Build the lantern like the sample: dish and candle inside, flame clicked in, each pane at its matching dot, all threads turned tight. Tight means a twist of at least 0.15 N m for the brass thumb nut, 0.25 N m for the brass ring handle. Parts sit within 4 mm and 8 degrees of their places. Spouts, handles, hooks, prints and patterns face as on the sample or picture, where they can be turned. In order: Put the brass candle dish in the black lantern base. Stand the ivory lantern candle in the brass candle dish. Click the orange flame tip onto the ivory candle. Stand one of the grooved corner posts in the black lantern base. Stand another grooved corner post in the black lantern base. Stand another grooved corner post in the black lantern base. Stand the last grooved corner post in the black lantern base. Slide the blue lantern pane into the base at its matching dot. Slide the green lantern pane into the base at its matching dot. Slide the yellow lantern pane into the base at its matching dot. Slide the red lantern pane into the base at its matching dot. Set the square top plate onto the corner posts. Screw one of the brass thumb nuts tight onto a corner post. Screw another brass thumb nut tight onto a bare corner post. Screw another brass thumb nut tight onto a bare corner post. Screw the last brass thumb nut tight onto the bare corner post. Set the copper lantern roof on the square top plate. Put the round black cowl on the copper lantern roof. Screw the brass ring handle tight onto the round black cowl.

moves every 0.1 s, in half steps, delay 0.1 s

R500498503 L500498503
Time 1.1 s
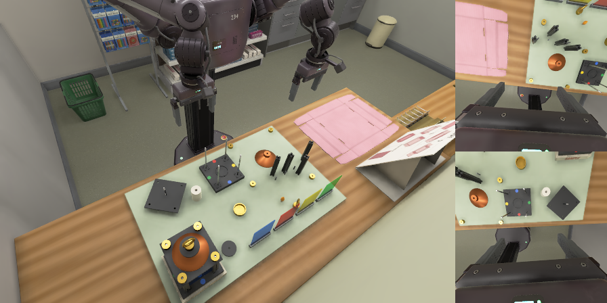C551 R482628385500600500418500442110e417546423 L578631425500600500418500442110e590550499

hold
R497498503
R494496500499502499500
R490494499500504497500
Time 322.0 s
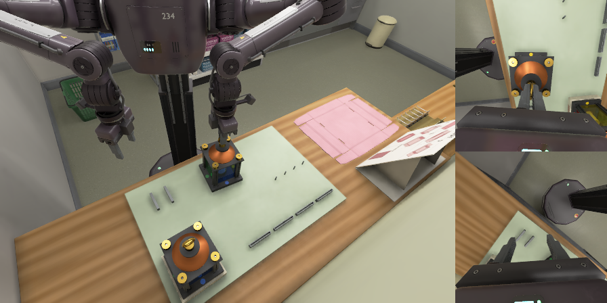C551 R429645365500600500523500597065e361551380 L504649379500600500527500404005e563548412

L500500503500608500500
L500500503500608500500
L500500503500600500540
L500500503500560500540
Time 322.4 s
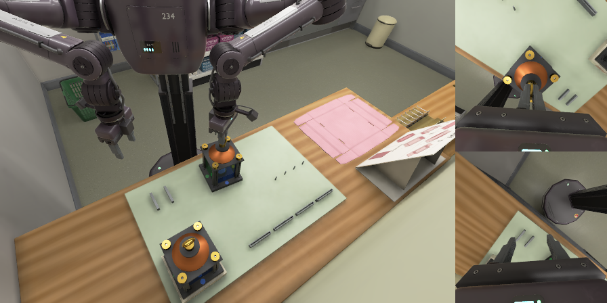C551 R429645365500600500523500597065e361551380 L504649379500600500447500415005e563548412

L500500503500520500540
L500500503500504500540
L499498501500500500529
hold
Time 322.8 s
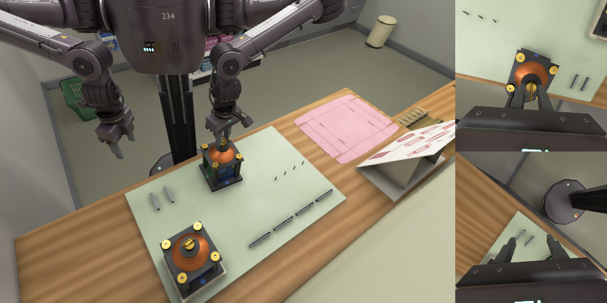C551 R429645364500600500523500597065e361551380 L505649379500600500426500433032e563548412

hold
hold
L500500503500492500500
L500500503500456500500
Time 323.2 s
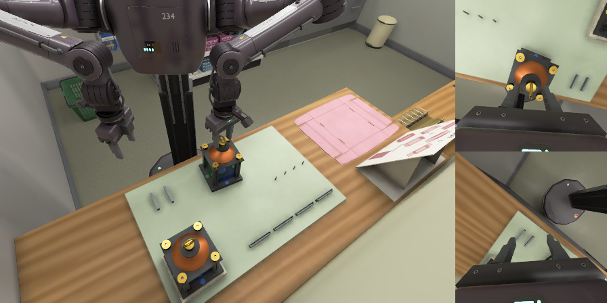C551 R429645365500600500523500597065e361551380 L504649379500600500426500432047e562548412

L499498501500418500500
L499498501500402500500
L499498501500398500500e503508497
L500500503500398500500
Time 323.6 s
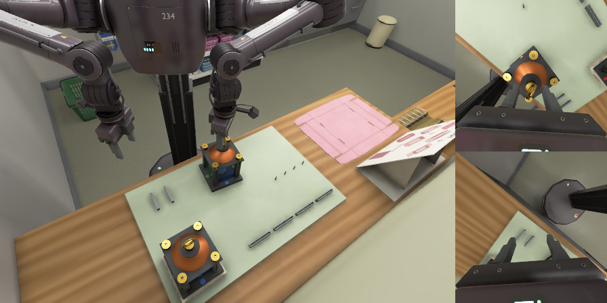C551 R429645365500600500523500597065e361551380 L504649379499600500479500402047e564550412

L499498501499400499500
L499498501500398500500
L500500503500398500500e500508497
L500500503500398500500
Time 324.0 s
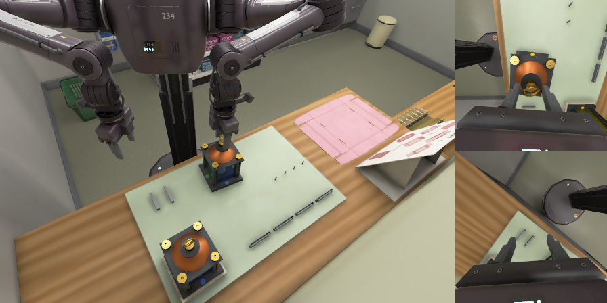C551 R429645365500600500523500597065e361551380 L504649379499600500555500416047e565553412

L497498503500398500500
L499498501500398500500e499508496
L500498503500398500500
L500498503500400500500
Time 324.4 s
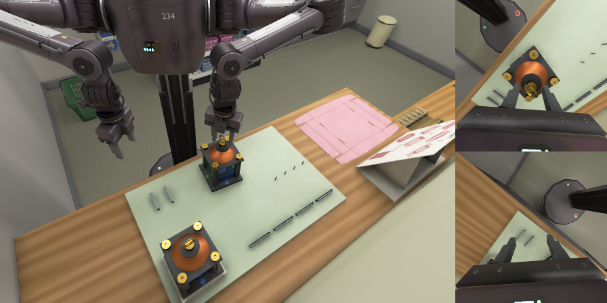C551 R429645365500600500523500597065e361551380 L504649379500600500598500479047e565554412

L500500503501400499500e499506493
L500500503501398499500
L499498501499404499460
L499498501499442499460
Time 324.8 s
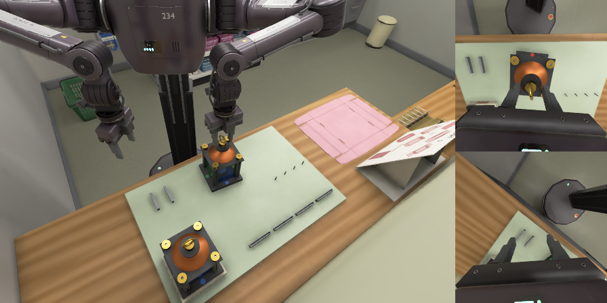C551 R429645365500600500523500597065e361551380 L505649379500600500584500554047e566556411

L500498503500482500460
hold
L499500501500500500460
L499500501500500500472
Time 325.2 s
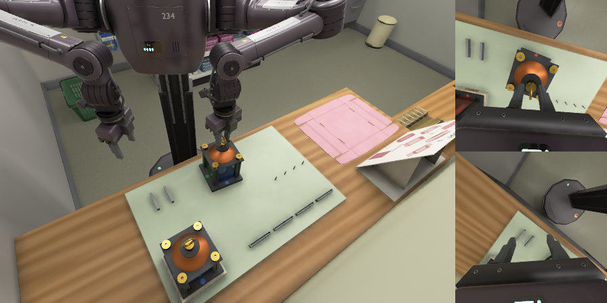C551 R429645365500600500523500597065e361551380 L505649379500600500574500567021e566557411

hold
hold
L500498503500508500500
L497498503500544500500e494490497
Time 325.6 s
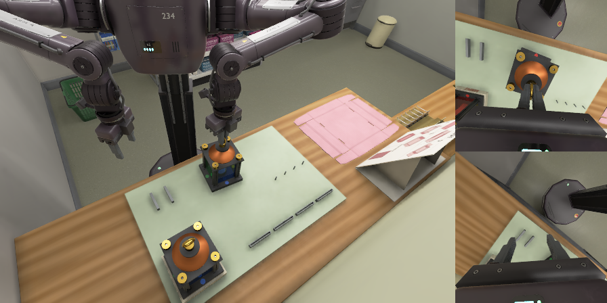C551 R429645365500600500523500597065e361551380 L505649379500600500575500567005e566557411

L497498503500582500500
L497498503500598500500
L499498504500600500500
L499498504500602500500e497490500
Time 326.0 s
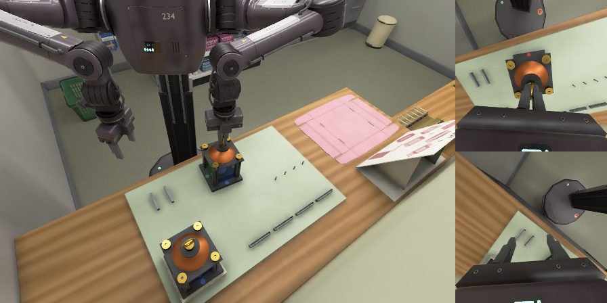C551 R429645364500600500523500597065e361551380 L505649379500600500599500511005e566556411

L499498504500602500500
L499498504500602500500e496488499
L500498503500602500500
L500498503500602500500
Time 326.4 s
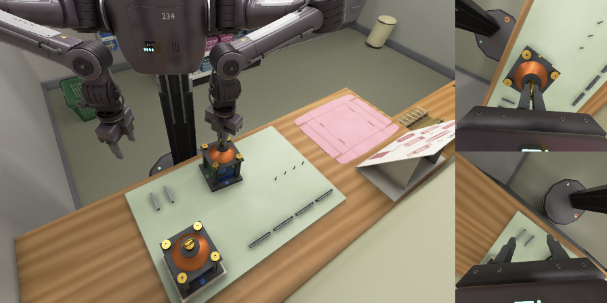C551 R429645364500600500523500597065e360551380 L504649379500600500578500438005e565554412

L500498503500602500500e494488500
L500498503500602500500
L500498503500600500500
L500498503500600500500e494488497
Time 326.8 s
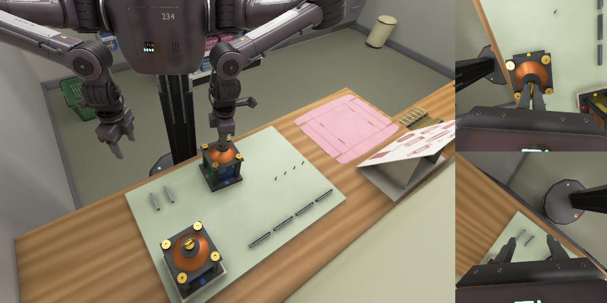C551 R429645365500600500523500597065e361551380 L504649379500600500511500401005e564551412

L500498503500602500500
L500498503500602500500
L500498503500594500540e493488499
L500498503500558500540
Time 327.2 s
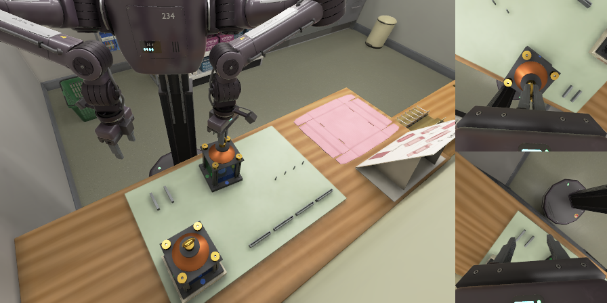C551 R429645365500600500523500597065e361551380 L504649379500600500439500421005e563549412

L500498503500520500540
L500498503500504500540
L500498503500500500540
L499498501500498500528
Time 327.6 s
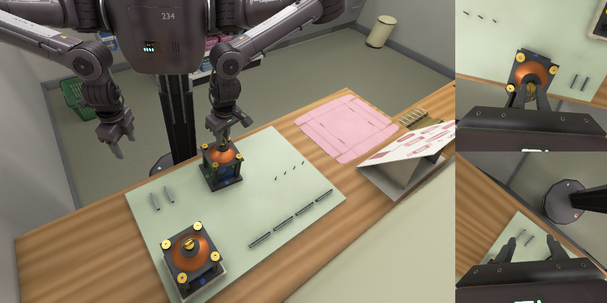C551 R429645365500600500523500597065e361551380 L504649379500600500426500433026e563548412

hold
hold
L500498503500494500500
L500498503500458500500
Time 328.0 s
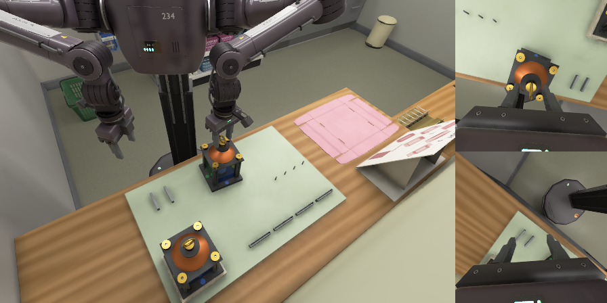C551 R429645364500600500523500597065e361551380 L504649379500600500427500432047e563548412

L499500501500418500500
L499500501500400500500e503510497
L500498503500398500500
L499498501500398500500
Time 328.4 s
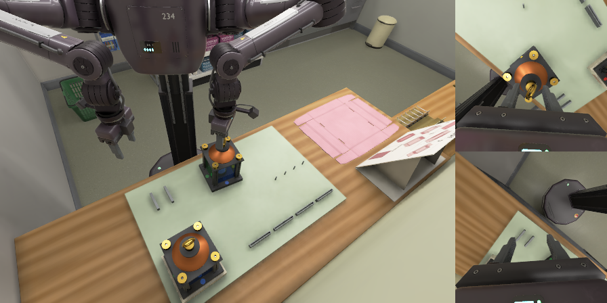C551 R429645365500600500523500597065e361551380 L504649379500600500479500402047e563550412

L499498501500398500500e501510496
L500500503500398500500
L499500501500400500500
L499498501500400500500e499508496
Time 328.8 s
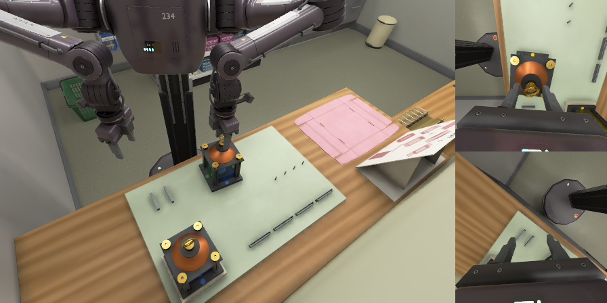C551 R429645365500600500523500597065e361551380 L504649379499600500555500416047e565552412

L500498503499398499500
L500498503499398499500
L500498503500398500500e499508496
L499498501500398500500
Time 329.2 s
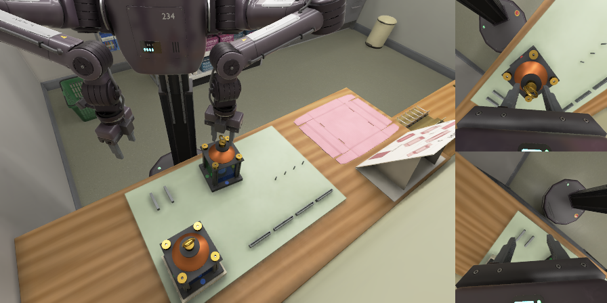C551 R429645365500600500523500597065e361551380 L505649379500600499598500479047e566555412

L499500501500398500500
L500500503500398500500e499508496
L500498503500406500460
L499498504500442500460
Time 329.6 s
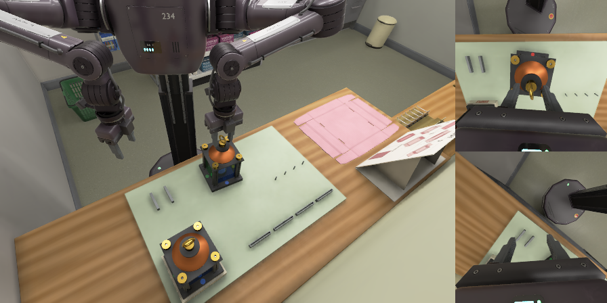C551 R429645364500600500523500597065e361551380 L505649379500600500584500554047e566556412

L499500504500480500460
hold
L499498501500502500460
hold
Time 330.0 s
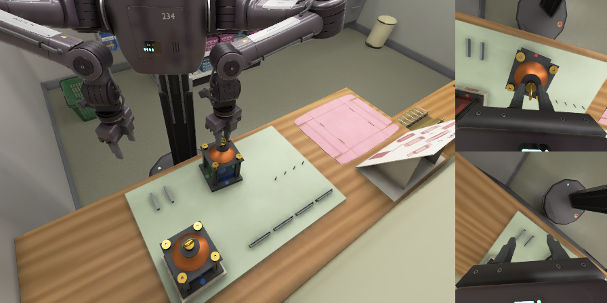C551 R429645365500600500523500597065e361551380 L505649379500600500574500568019e566557412

hold
hold
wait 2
L499498501500544500500
L499498501500586500500e494490497
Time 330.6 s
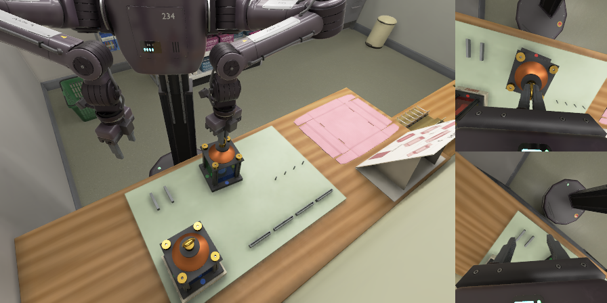C551 R429645365500600500523500597065e361551380 L504649379500600500574500567005e566557411

L499498501500600500500
L499498501500602500500
L499498501500602500500e496490499
L499498501500602500500
